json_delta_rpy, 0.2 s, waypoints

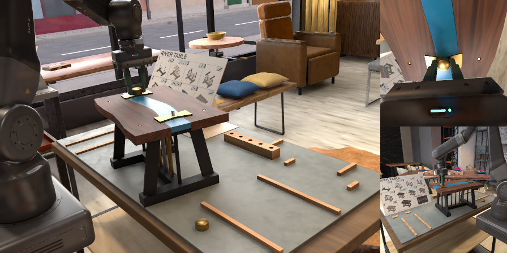R 472 166 244, 0 0 -100, -99 15 0, 30. Base. Camera -71 -845 532, 55 76 -35, 79 -61 -8

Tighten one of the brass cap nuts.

{"arm": {"position": {"x": 0.1, "y": 0.0, "z": 0.5}, "rotation": {"roll": -0.1, "pitch": 0.0, "yaw": -25.5}, "grip": 0.00}, "base": {"forward": 0.0, "left": 0.2, "turn_left": 0.0}}
